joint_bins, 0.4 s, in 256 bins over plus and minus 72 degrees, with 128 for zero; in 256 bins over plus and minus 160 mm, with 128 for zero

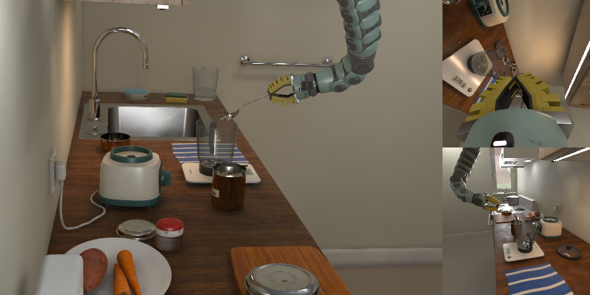R joints 117 0 16 8 122 -27 -45, 143 -232 1185, 46 -83 -32, 15 -28 95, 0. Torso joints 1095. Camera 1712 709 1563, -78 -55 -29, -59 81 6

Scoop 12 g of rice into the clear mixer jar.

98 123 134 138 123 145 173 0 127
